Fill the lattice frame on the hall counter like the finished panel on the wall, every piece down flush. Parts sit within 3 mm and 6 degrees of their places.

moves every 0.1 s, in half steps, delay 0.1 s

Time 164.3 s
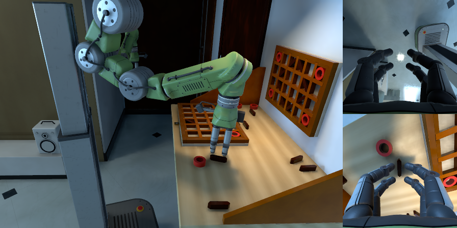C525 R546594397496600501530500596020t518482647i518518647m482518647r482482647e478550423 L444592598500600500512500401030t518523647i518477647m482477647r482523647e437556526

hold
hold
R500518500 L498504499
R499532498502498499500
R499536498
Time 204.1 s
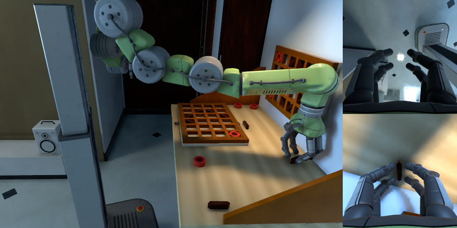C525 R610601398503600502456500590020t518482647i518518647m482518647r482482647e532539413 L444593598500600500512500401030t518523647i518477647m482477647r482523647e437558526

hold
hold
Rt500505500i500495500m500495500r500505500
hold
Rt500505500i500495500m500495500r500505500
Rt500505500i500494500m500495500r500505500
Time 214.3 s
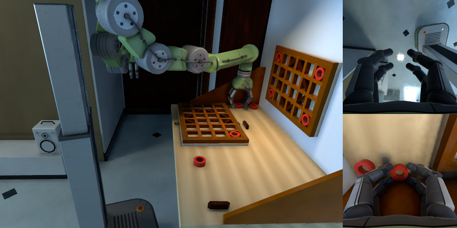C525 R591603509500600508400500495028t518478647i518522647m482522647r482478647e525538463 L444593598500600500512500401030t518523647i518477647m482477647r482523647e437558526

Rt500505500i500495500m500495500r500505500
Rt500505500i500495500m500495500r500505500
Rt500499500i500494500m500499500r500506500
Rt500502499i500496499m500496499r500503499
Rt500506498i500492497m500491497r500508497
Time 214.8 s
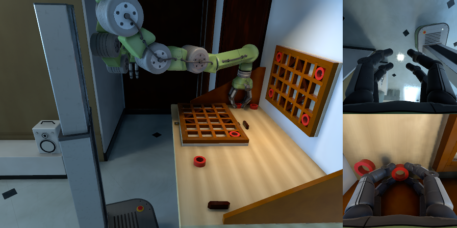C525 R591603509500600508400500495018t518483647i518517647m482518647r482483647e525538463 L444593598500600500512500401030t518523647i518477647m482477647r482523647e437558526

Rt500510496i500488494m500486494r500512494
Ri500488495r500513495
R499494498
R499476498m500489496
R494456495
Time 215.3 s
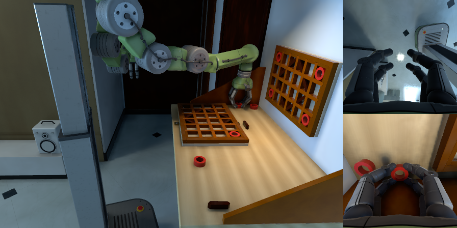C525 R591602509500600508400500495013t519485646i518514646m482515645r482485646e525538463 L444593598500600500512500401030t518523647i518477647m482477647r482523647e437558526

R474454491t499508497
R454460487
R427476481
R406488474500498500500
R402498474501484502500
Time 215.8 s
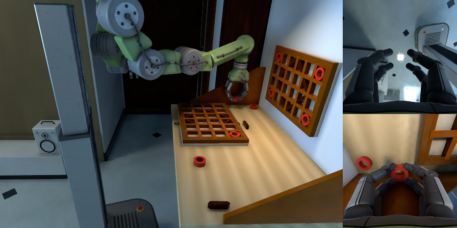C525 R582593507500600508400501496013t519485646i518514646m482515646r482485646e517540460 L444593598500600500512500401030t518523647i518477647m482477647r482523647e437558526

R411500477499470502500
R416500480499464502500
R420500479499462502500
R418502479499462502500e440498468 Le500502500
R416502478499462502500
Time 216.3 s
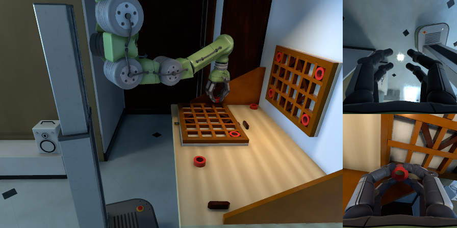C525 R558592501498600508404501471013t519485646i518514646m482515646r482485646e499547451 L444593598500600500512500401030t518523647i518477647m482477647r482523647e437558526

R416500478501462502500
R416502478501464502500e446520468
R416502478499462502500e449526470
R418504479499462502500e453522469 Le499492498
R430504482501468502500e458512471
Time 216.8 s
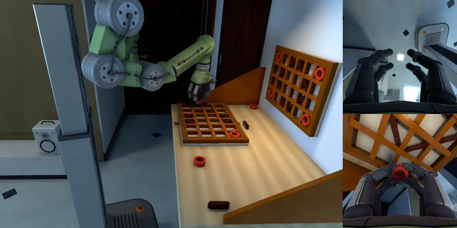C525 R536592495496600507420501440013t519485646i518515646m482515646r482485646e483550442 L444593598500600500512500401030t518523647i518477647m482477647r482523647e437558527

R443510484499474502500m501490496r501512495e465512475
R467510489498486501500e483510486
R488508495e495508497
Re501504502
R500502500
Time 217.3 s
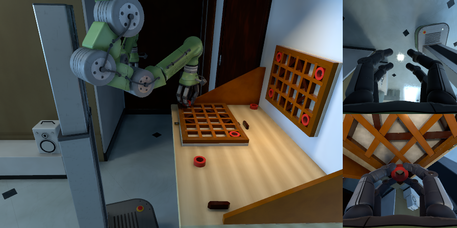C525 R524594492495600505432500426013t519485646i518515646m482515646r482485646e476553436 L444593598500600500512500401030t518523647i518477647m482477647r482523647e437557526

hold
hold
Ri501489496m501490497r501511496
hold
hold
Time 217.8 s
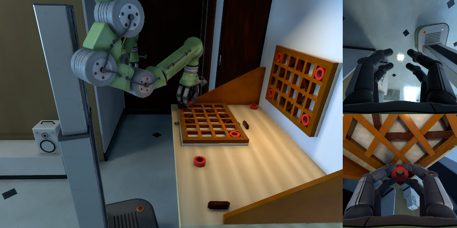C525 R524594492494600505432500426013t519485646i518515646m482515646r482486646e476554437 L444593598500600500512500401030t518523647i518477647m482477647r482523647e437557526

hold
Ri501488495m501490496r501511495
R499500498
hold
Ri501489495m501490496r501511495
Ri501489496m501490497r501511496
Ri501489496m501490497r501511496
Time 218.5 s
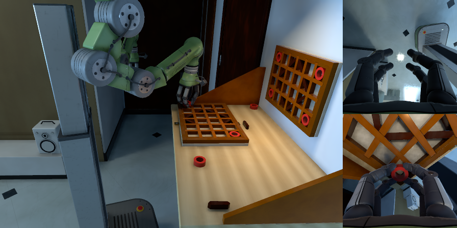C525 R524595492494600505432500427013t519485646i518515646m482515646r482485646e476554437 L444593598500600500512500401030t518523647i518477647m482477647r482523647e437557526

R499502496i501489496m501490497r501511496
R498504499495500497500i501489495m501490496r501511496
R498506499494500495500i501488495m501490496r501511496
R499506498i501489495m501490496r501511496
R499506498i501489496m501490496r501511496
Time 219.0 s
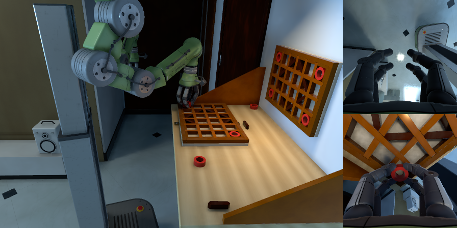C525 R524596492496600503432499427013t519485646i518514646m482515646r482485646e476554437 L444593598500600500512500401030t518523647i518477647m482477647r482523647e437557526

R498502499500500500500i501489496m501490497r501511496
Ri501489496m501490496r501511496
Ri501489496m501490496r501511496
Ri502489496m502490496r502511496
Ri502489496m502490496r502511496
Ri502489496m502490496r502511496
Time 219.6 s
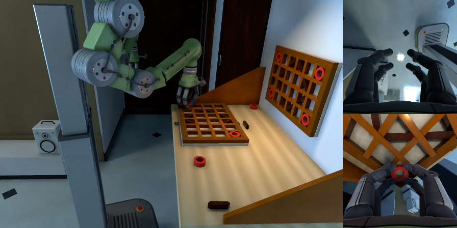C525 R524596492496600502432499427013t519485646i518515646m482515646r482485646e476554437 L444593598500600500512500401030t518523647i518477647m482477647r482523647e437557526

Rt499504498i501494498m501495498r501506498
Rt500501500i500499500m500499500r500501500
Rt500499500i500501500m500501500r500499500
Rt500498500i500502500m500501500r500498500
Rt500498500i500502500m500502500r500498500
Rt500497500i500503500m500503500r500497500
Rt500490501i500510501m500510500r500491500
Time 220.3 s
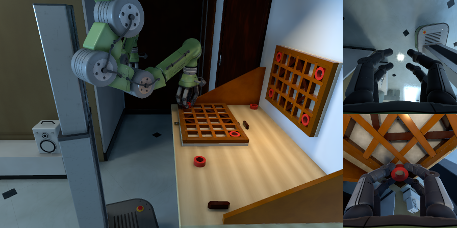C525 R524596492496600502432499427017t519484646i518517646m482517646r482483646e476554437 L444593598500600500512500401030t518523647i518477647m482477647r482523647e437557526

Rt499483501i500517501m500515500r500484500
Rt499482500i500518500m500512500r500488500
Rt499485500i500516500m500506500r500494500
Rt500496500
Rt500503500i500502500
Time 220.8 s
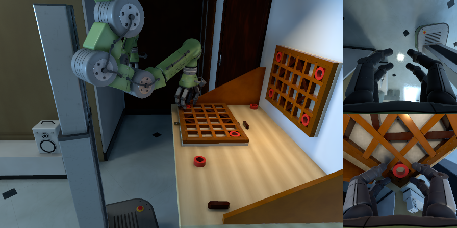C525 R524596492496600502432499427057t518463646i518536646m482531646r482469646e476554437 L444593598500600500512500401030t518523647i518477647m482477647r482523647e437557526

Rt500500501i500499500m500499500r500501500
Rt500503500i500491499m500493499r500507499
Rt500507499i500486498m500488498r500512498
Rt500510498i500484498m500487497r500513497
Rt500502500i500500501m500505501r500495501
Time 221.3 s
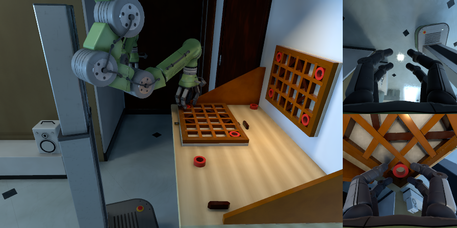C525 R524596492496600502432499427043t518469646i518528645m482523645r482477645e476554437 L444593598500600500512500401030t518523647i518477647m482477647r482523647e437557526

Rm500510502r500490502
hold
Ri500505501
hold
Ri500504501
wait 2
R499486498
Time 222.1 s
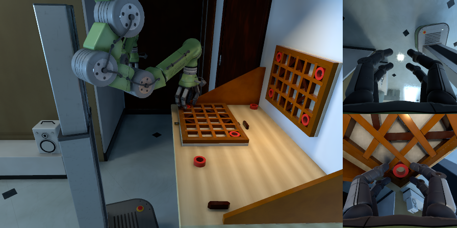C525 R524596492496600502432499427045t518469646i518530646m482531647r482469647e476554437 L444593598500600500512500401030t518523647i518477647m482477647r482523647e437557526

R499474498i500504501
R499478498i500501500
Ri500499499
hold
Ri500498500
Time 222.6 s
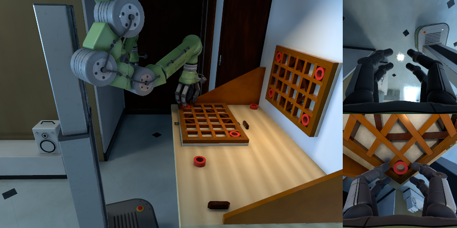C525 R524593492496600502432499427046t518469646i518532646m482531647r482469647e476552437 L444593598500600500512500401030t518523647i518477647m482477647r482523647e437557526

B501501500
B503506500
B506516500
B509527500
B513538500
B516545500
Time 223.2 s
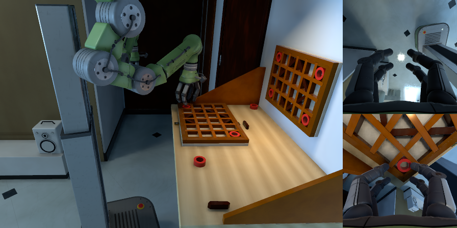C525 R525593497496600503432500427045t518469646i518531647m482531647r482469647e476552444 L445592603500600501512501401030t518523647i518477647m482477647r482523647e437557533

B519551500
B520554500
B520555500
B519553500
B518549499
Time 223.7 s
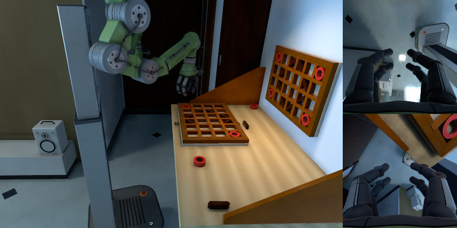C525 R526593529496600502432499427045t518469646i518531647m482531647r482469647e477552473 L446593635500600500512500401030t518523647i518477647m482477647r482523647e438557562

B516543499
B513535500
B509525501
B505514500
hold
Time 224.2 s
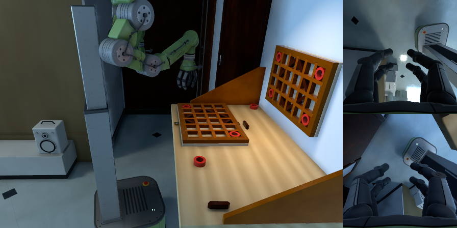C525 R527593552496600502432499427045t518469646i518531647m482531647r482469647e478552496 L447593658500600500512500401030t518523647i518477647m482477647r482523647e439557585

hold
hold
hold
hold
hold
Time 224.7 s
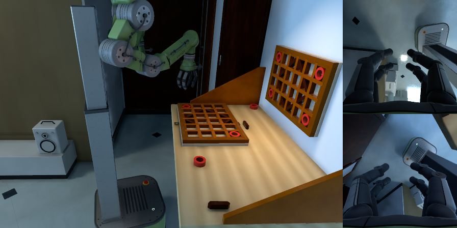C525 R527593551496600503432499427045t518469646i518531647m482531647r482469647e478552497 L447592657500600501512500401030t518523647i518477647m482477647r482523647e439557586

hold
hold
hold
hold
R526496488t500495500i500505500m500505500r500495500e513500509
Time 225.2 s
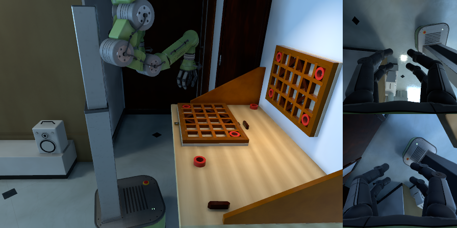C525 R527593553496600502432499427045t518469646i518531647m482531647r482469647e478552497 L447593659500600500512500401030t518523647i518477647m482477647r482523647e439557587

R555492481t500489500i500511500m500511500r500489500e528498515
R578486476500504500500t500484500i500516500m500516500r500484500e541490519
R590478474500506500500t500482500i500518500m500518500r500482500
R594470471499508498500t500482500i500519500m500519500r500481500
R589466468499510498500t500486500i500515499m500515499r500485499
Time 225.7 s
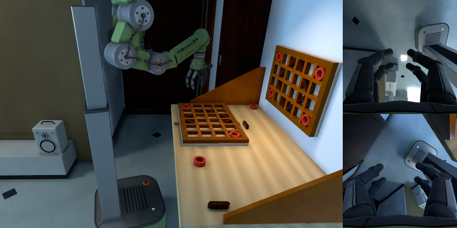C525 R542590548495600503430499428075t518454646i518545647m482545647r482455647e487550501 L447593658500600500512500401030t518523647i518477647m482477647r482523647e439557586

R584458468499514498500
R580448469499516496500m500504500r500496500
R576442468499520496500
R572438467499524498500
R566434463499530498500
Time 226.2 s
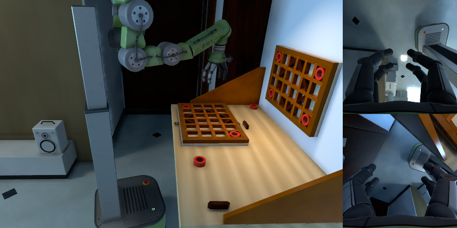C525 R566578540496600502421499438104t518440647i518560646m482560647r482440647e503539505 L447593658500600500512500401030t518523647i518477647m482477647r482523647e439557586

R558430459499532496500
R549432456497534497500
R540438452497534497500
R532442448497534497500
R528448443499534498500
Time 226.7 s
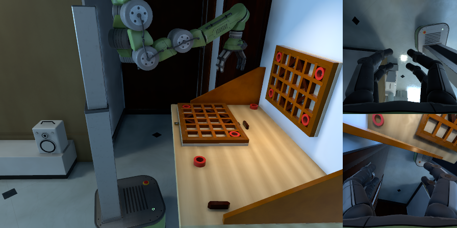C525 R581560529498600501406499465104t518440647i518560646m482560647r482440647e514525503 L447593658500600500512500401030t518523647i518477647m482477647r482523647e439557586

R525460433499534498500
R524474423497532499500
R523502418497522499500
R523530418499512498500
R523560432499506498500
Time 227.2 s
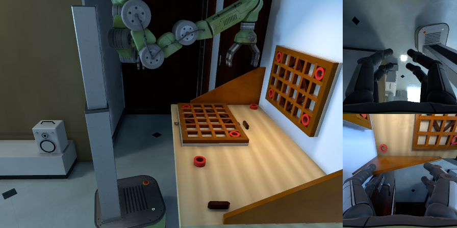C525 R589552510500600500400500493104t518440647i518560646m482560647r482440647e519517496 L447593658500600500512500401030t518523647i518477647m482477647r482523647e439557586

R523580451e513552481
R521590473e512550490 Le500498500
R522588489
R518584503
R514578510
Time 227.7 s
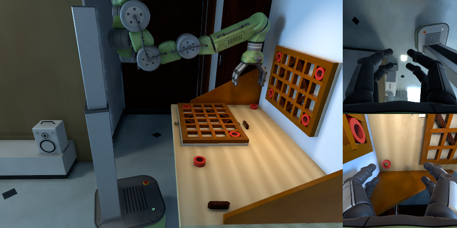C525 R596573499500600500400500496104t518440646i518560646m482560647r482440647e522531492 L447593658500600500512500401030t518523647i518477647m482477647r482523647e439557586

R511570515
R510558518
R508546519
R505534515500500500500
R501522510
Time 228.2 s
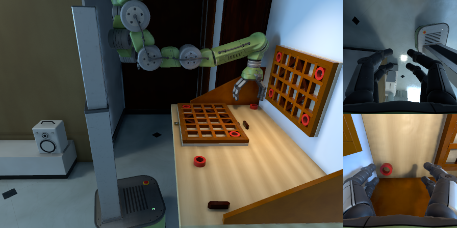C525 R600591503500600500400500496104t518440647i518560646m482560647r482440647e524542494 L447593658500600500512500401030t518523647i518477647m482477647r482523647e439557586

R499510504
R497502499
hold
hold
hold
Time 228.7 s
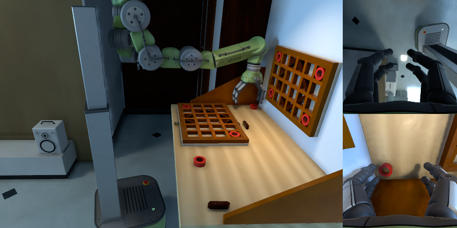C525 R600595504500600500400500496104t518440647i518560646m482560647r482440647e524543494 L447593658500600500512500401030t518523647i518477647m482477647r482523647e439557586

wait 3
R496498501
hold
R497498499
hold
hold
R502512506
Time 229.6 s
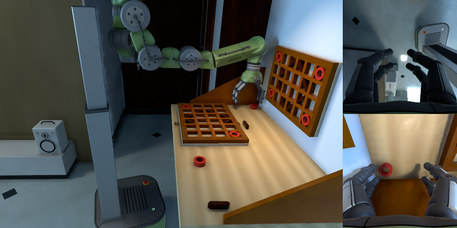C525 R600594504500600500400500496104t518440647i518560646m482560647r482440647e524543494 L447593658500600500512500401030t518523647i518477647m482477647r482523647e439557586

R505526511
R503530510
R501526502
R497518499
R497510499
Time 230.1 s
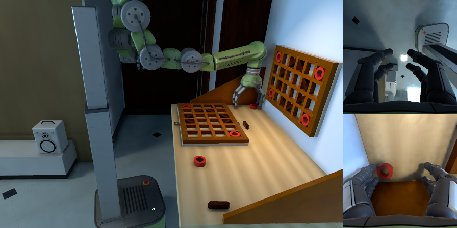C525 R601601506500600500400500496104t518440646i518560646m482560647r482440647e525546495 L447593658500600500512500401030t518523647i518477647m482477647r482523647e439557586

hold
R497500499
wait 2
Rt500506500i500496500m500498500r500502500
Rt500512500i500490500m500493500r500508500
Rt500514500i500487500m500489500r500511500
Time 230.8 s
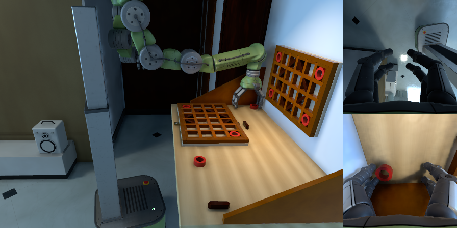C525 R601602506500600500400500496102t518441647i518559646m482560647r482440647e525547495 L447593658500600500512500401030t518523647i518477647m482477647r482523647e439557586

Rt500508500i500487501m500489500r500511500
Rt500504500i500487501m500489500r500511500
Rt500502500i500488500m500489500r500512500
Rt500503500i500488500m500489500r500512500
Rt500506500i500488500m500488500r500512500
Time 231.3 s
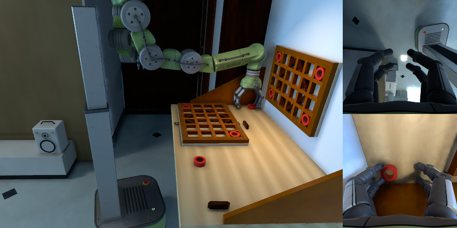C525 R601602506500600500400500496071t518454647i518541647m482545647r482456647e525547495 L447593658500600500512500401030t518523647i518477647m482477647r482523647e439557586

Rt500508500i500488500m500488500r500512500
Rt500510500i500495500m500488500r500512500
Rt500512500i500495500m500495500r500505500
Rt500512500m500494500r500505500
Rt500502500i500493499m500494499r500505499
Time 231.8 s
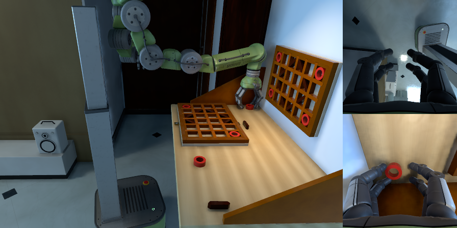C525 R601602506500600500400500496046t518466647i518528647m482529647r482472647e525547495 L447593658500600500512500401030t518523647i518477647m482477647r482523647e439557586

Rt500504498i500489497m500487497r500512497
Rt500501500i500499500m500499500r500501500
Rt500506499i500497499m500497499r500503499
Rt500502501i500506501m500505501r500495501
hold
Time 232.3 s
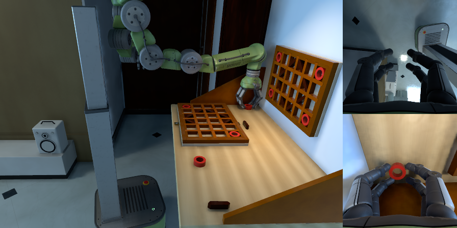C525 R601602506500600500400500496031t518474646i518521646m482522646r482478646e525547495 L447593658500600500512500401030t518523647i518477647m482477647r482523647e439557586

hold
hold
hold
hold
R498498494
R498498492
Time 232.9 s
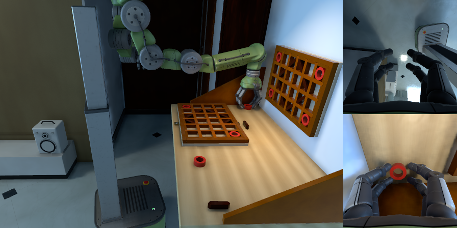C525 R601602506500600500400500496035t518475647i518525646m482525646r482475646e525547495 L447593658500600500512500401030t518523647i518477647m482477647r482523647e439557586

hold
hold
hold
Rt500505500i500496500m500496500r500504500
hold
Rt500505500m500496500
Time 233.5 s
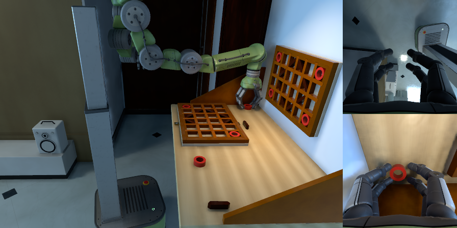C525 R601602505500600500400500496033t518475647i518525646m482524646r482475646e525547495 L447593658500600500512500401030t518523647i518477647m482477647r482523647e439557586

Rt500505500i500496500m500496500r500504500
Rt500505500i500496500m500496500r500504500
Rt500505500m500496500
Rt500505500i500496500m500496500r500504500
Rt501500500i500496500m500501500r500504500
